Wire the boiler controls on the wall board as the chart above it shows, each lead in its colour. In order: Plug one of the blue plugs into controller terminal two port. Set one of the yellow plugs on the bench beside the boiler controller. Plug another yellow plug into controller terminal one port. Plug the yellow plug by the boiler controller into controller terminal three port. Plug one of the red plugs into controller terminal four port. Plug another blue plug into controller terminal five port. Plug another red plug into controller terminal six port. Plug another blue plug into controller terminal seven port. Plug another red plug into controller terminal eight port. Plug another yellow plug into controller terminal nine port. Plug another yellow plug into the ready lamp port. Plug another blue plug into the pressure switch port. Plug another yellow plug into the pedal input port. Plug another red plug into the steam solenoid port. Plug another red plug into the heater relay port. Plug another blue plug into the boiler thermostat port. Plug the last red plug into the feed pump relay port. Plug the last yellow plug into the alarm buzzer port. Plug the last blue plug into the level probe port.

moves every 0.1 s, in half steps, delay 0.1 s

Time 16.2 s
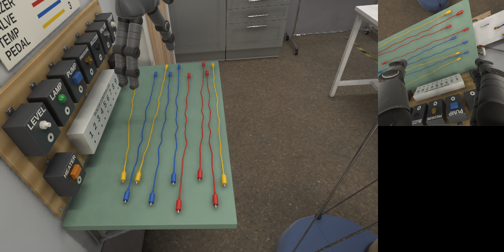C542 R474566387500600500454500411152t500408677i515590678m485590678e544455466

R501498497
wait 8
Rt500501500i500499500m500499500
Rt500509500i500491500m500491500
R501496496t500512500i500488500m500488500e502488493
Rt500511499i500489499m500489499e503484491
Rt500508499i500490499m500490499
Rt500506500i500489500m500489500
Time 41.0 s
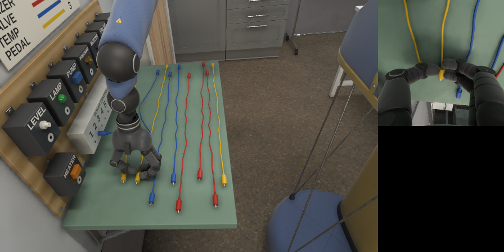C542 R451649367493599489600507493004t500487656i515511658m485517661e490499458

R504468499i500494497m500487494e503482501
R502478499
Rt500510495i500494497
Ri500493497m500487493
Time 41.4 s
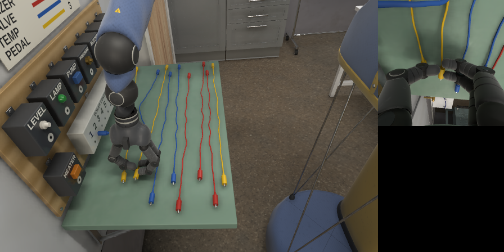C542 R451644367492599489600507493004t500487657i515510658m485516662e490494458

R501498497
hold
R502494499t500512493i500491495m500484491
R502478499t500515491i500489494m500482490
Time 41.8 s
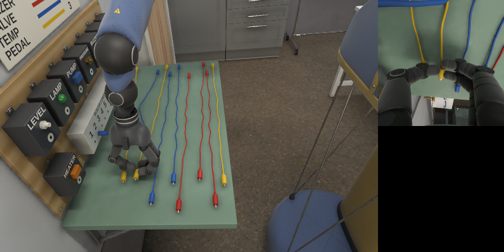C542 R451645367493599489600507493003t500487657i515510659m485517662e490494458

R504460501500504500500
R511452509499516498500t500515490i500489493m500481489
R519454519496528495500t500515490
R521462525494534494500i500488493m500480488e512492549
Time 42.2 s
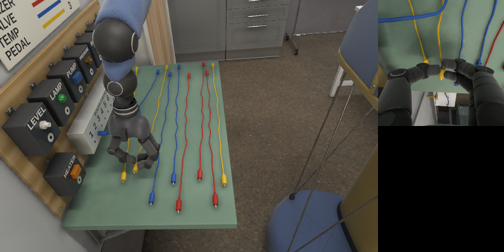C542 R452637369492599489599506485003t500488657i515510659m485517663e492490461

R522472528496538493500
R523474526496538493500
R523474524494538494500
R521474525494538494500
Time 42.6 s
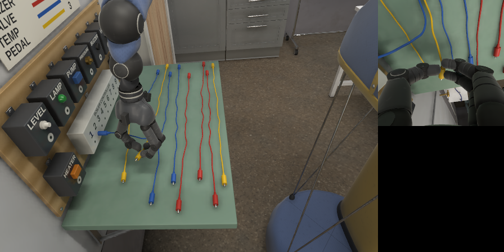C542 R457631375494599487591500459002t500488657i515509659m485517663e494489472

R519476525494536494500
R517478526496536493500e514500542
R517480526496536493500
R514480523494536496500
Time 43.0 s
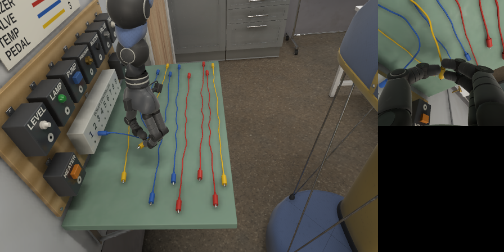C542 R460626380494599484576494436002t500488657i515509659m485517663e498489483

R511482526494538496500
R509482527494538494500
R506484525494536494500
R505486526494536494500e518508542
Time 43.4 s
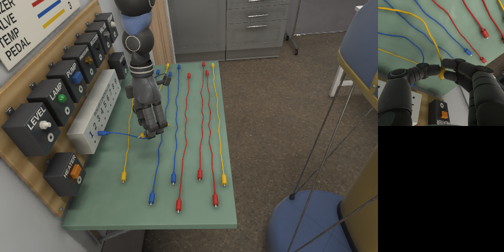C542 R462623386492598481555488417002t500488657i515509659m485517663e502491493

R503488527494538494500
R498488526494538494500
R496492525492536496500
R487496525492536496500
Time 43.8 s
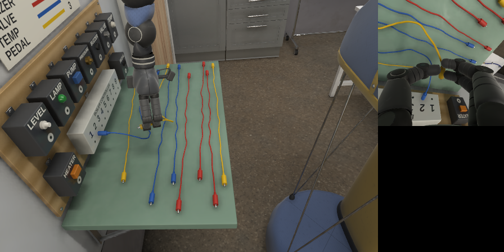C542 R462621392491597479530482406002t500488657i515509659m485517663e505492502

R477502527494536496500e515518533
R453512524494534496500e505522515
R429524522494530496500e497532503
R418528513495520497500e487534487
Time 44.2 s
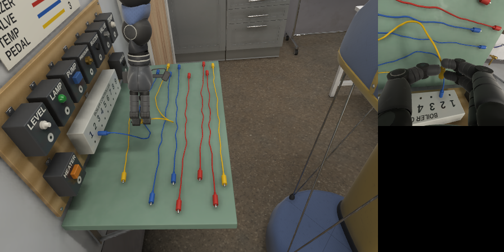C542 R454623398488597477504477403002t500488657i515509659m485517663e508496507

R420524506498512501500e485526480
R432514500
R453510497
R474500498
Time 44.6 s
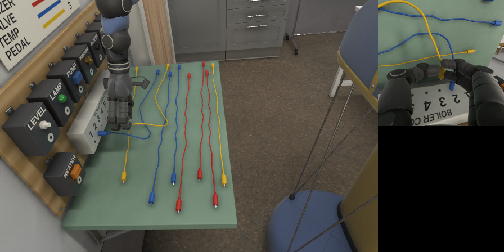C542 R438628399488596476496475403002t500488657i515509659m485517663e505501504

R493498498
hold
hold
hold
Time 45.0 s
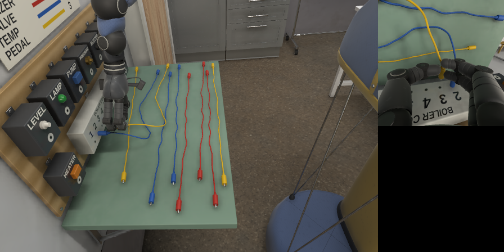C542 R436628399487596476497475403002t500488657i515509659m485517663e504502502

hold
hold
R497494499504500501500
R492492501510500499500
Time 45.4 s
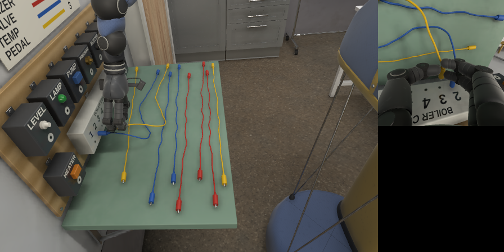C542 R436628399487596476497476403002t500488657i515509659m485517663e504502502

R485490499515500499500
R481490500515500501500
R481492500511500501500
R481496500
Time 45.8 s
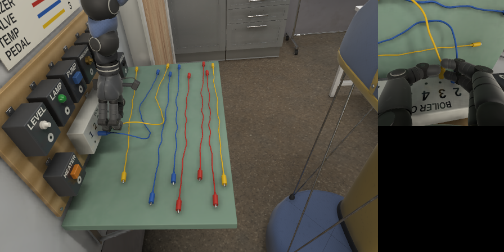C542 R432627400487598485497485401002t500488657i515509659m485517663e501499495

R483498499
R485498499
R485498499t500509496i500492496m500490495
R485498499m500492497e493502485
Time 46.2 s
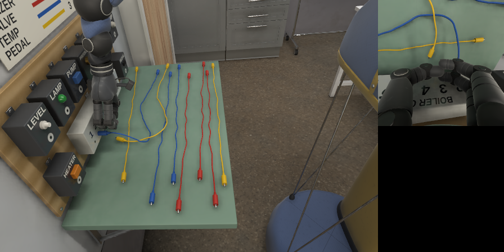C542 R428627400487598486497485401000t500495652i515505656m485505656e500499492

Rt500509496i500492496m500491496
Rt500510495i500490495
Rm500490495
hold
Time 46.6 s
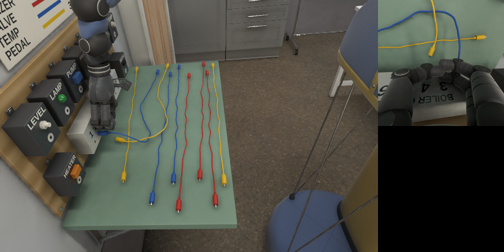C542 R427627400487598486497486401000t500496654i515505657m485505657e499498491

Rt500508496i500492496m500492496
Rt500504499i500495498m500495498
Rt500500501i500498499m500498499
Rt500497502i500501501m500501501
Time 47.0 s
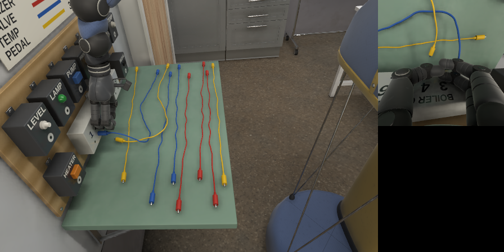C542 R427627400487598486497486401000t500496655i515505659m485505658e499498491

Rt500496502i500502501m500502501
hold
hold
hold
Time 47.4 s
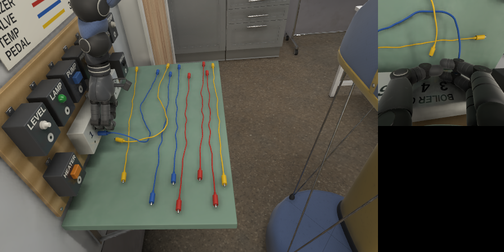C542 R427627400487598486497486401000t500493656i515507660m485506659e499498491

hold
hold
Rt500500501
Rt500503499i500497498m500497498
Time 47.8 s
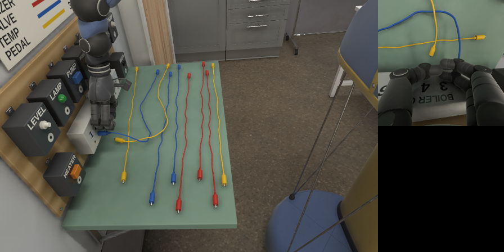C542 R427627400487598486497486401000t500492657i515507660m485506659e499498491

Rt500510494i500491495m500492495
Rt500508496i500493496m500494496
Rt500502499i500497499m500498499
Rt500498502i500501501m500501501
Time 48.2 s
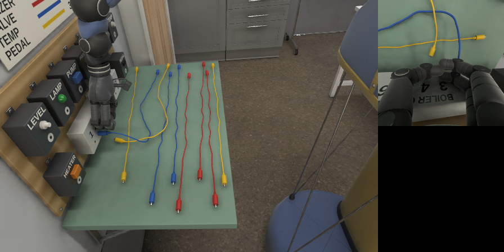C542 R427627400487598486497486401000t500495656i515505659m485505658e499498491

Rt500497502i500502501m500502501
Rt500498501
hold
Ri500499499m500499500
R509490497
R524478496t500501500
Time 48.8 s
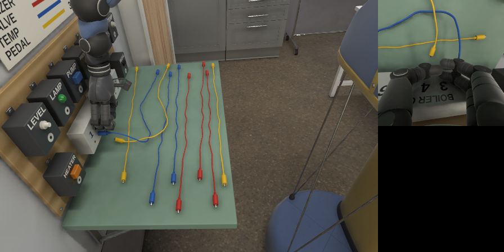C542 R427627400487598486497486401000t500492657i515507660m485506659e499498491

R547462497t500499500i500501500m500501500
R571448497500498500500t500492502i500508501m500509501
R573452490502488499500t500484502i500514501m500514500e517466524
R555468481504474501500t500482502i500517500m500517500
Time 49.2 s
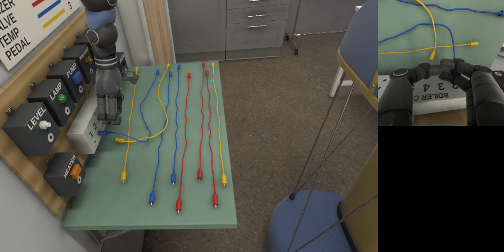C542 R435620400487598486497485401000t500490658i515508660m485508660e502494496

R531484473504464501500t500488501
R514496472504462499500t500495500i500507500
R506500473504462501500t500499499m500503500
R504500473503460501500e490488472
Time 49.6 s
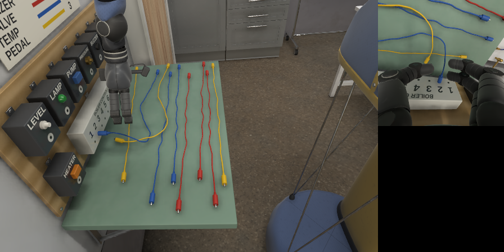C542 R443616396489598486520488403029t500473660i515525660m485524660e502489495

R506500473503460501500e490490472
R506498473503460503500e490490472
R506502473503462503500
R504504473503462503500
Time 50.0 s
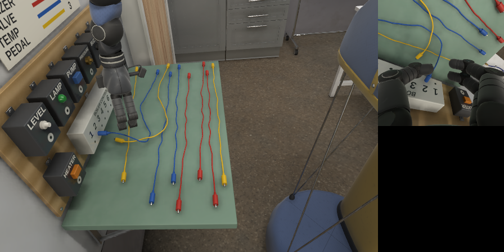C542 R444617390492599485547490412030t500473659i515525660m485525660e501486488

R504506473503462501500
R506506473503462501500
R506506475503460503500
R506508475503460503500
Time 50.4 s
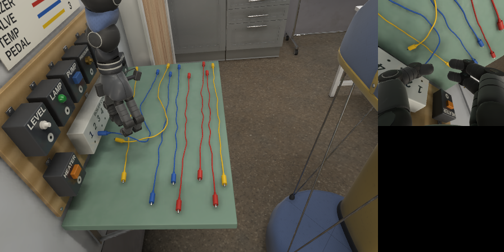C542 R444619385495599485570493429030t500473659i515525660m485525660e498485482

R506508473503462503500e488494460
R504510473503462503500e488494460
R503512472503462503500e488498460
R504514473503462503500e489502461
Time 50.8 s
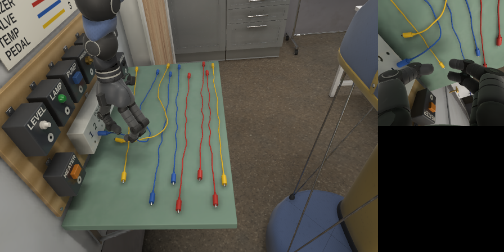C542 R445621380498599487588496453030t500473659i515525660m485525660e496483474

R506516473503460503500e490500459
R504516473501460502500
R506520473501462502500
R506528475503462503500
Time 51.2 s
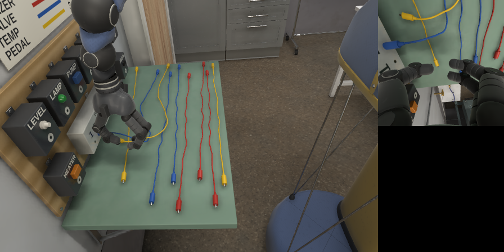C542 R446625374500599488598498480030t500473659i515525660m485525660e494482466

R499540473503462503500
R485558475501466504500e482550460
R473560484501476502500e482572477
R466544494501488502500
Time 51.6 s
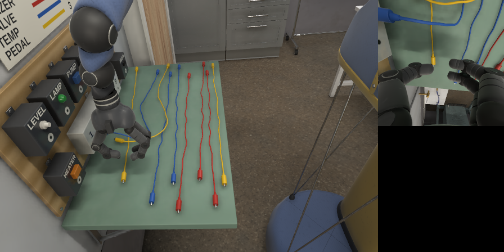C542 R445634369501599489600499507030t500473659i515525660m485526660e491487457

R470522499
R487506498
hold
hold
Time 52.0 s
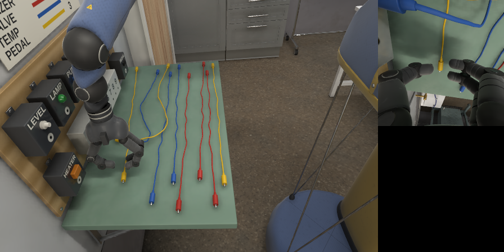C542 R439641369502599490599500513030t500473659i515525660m485526660e490494454

hold
hold
hold
hold
R504512499500502500500t500504500i500496500m500496500
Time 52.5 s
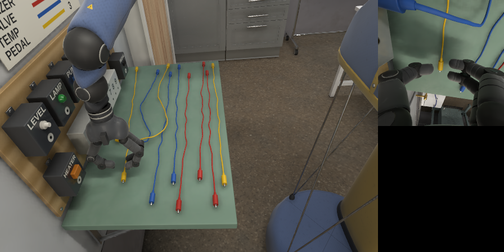C542 R439641369501599490599500512030t500473659i515525660m485526660e490494454

R503528497499504498500t500503499i500499499m500499499
R501538497499504498500t500506497i500496498m500496498
R499536498t500500499i500499500m500499500
R502532499501502502500t500503498i500496499m500496499
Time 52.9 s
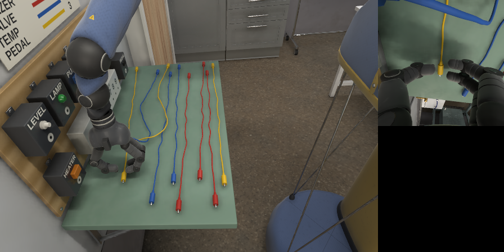C542 R439647369502599489599499510022t500478657i515523659m485523659e489499454

R504522499t500507497i500493498m500494498
R503510497t500500502i500499501m500499501
Rt500500501i500499500m500499500
Rt500496503i500503502m500502502
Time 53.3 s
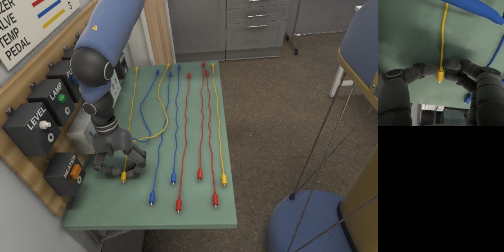C542 R439651369501599490600500510016t500480657i515518658m485519659e489503453

Rt500502501i500498502m500497501
Rt500504501i500497502
Rt500505501m500496501
Rt500504500i500496501m500495500
Rt500501500i500496501m500495500
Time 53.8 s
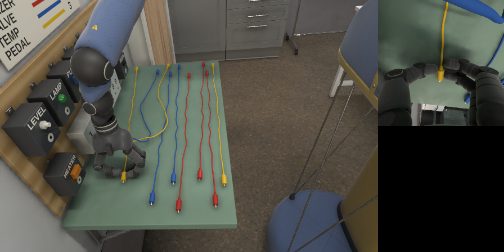C542 R439651369501599490600500510011t500483659i515516659m485517660e489502453

Rt500498500i500496501m500501500
Ri500496501
Ri500496501
Ri500496501
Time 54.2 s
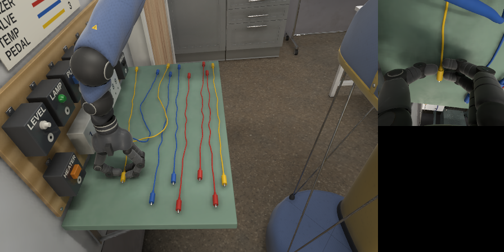C542 R439651369501599490600500510009t500482659i515511659m485516660e489502453

Ri500496501
Ri500496501
Ri500496501
Rt500502499i500501500m500499499
